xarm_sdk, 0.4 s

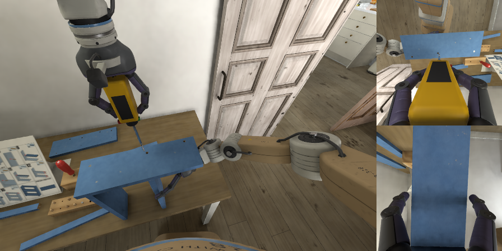R 330 108 226, -22 91 -34, -97 -23 0, 126, tips 0 -71 146, 0 72 146. L 359 129 525, -2 -1 -100, -22 98 -1, 35, tips 0 26 145, 0 -25 146. Base. Camera 95 -2 766, 66 -2 -75, -4 -100 0
right.set_servo_cartesian([330.0, 107.5, 226.3, 179.5, 70.1, -76.9])
right.set_gripper_position(850)
right.move_thumb(0.0, -71.5, 145.7)
right.move_index(0.0, 71.5, 146.2)
left.set_servo_cartesian([359.1, 128.5, 525.2, -179.4, -1.4, -167.3])
left.set_gripper_position(233)
left.move_thumb(0.0, 25.7, 145.2)
left.move_index(0.0, -25.5, 146.0)
base.move(0.0, 0.0, 0.0)

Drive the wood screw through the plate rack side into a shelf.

right.set_servo_cartesian([329.9, 109.5, 225.7, 179.6, 70.0, -77.0])
right.set_gripper_position(795)
right.move_thumb(0.0, -65.4, 145.7)
right.move_index(0.0, 65.5, 146.1)
left.set_servo_cartesian([359.1, 128.5, 526.1, -179.4, -1.4, -167.3])
left.set_gripper_position(134)
left.move_thumb(0.0, -11.5, 126.2)
left.move_index(0.0, 26.4, 112.0)
